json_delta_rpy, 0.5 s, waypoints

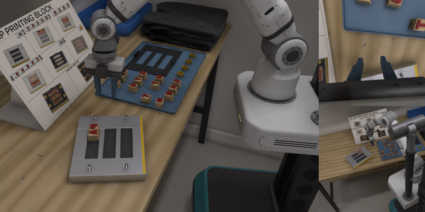R 604 132 65, 1 1 -100, -100 7 -1, 38. Camera 397 988 655, 4 -81 -59, -100 -8 5

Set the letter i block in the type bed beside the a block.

{"arm": {"position": {"x": -4.4, "y": -123.8, "z": -13.2}, "rotation": {"roll": -0.2, "pitch": 0.4, "yaw": -10.4}}}
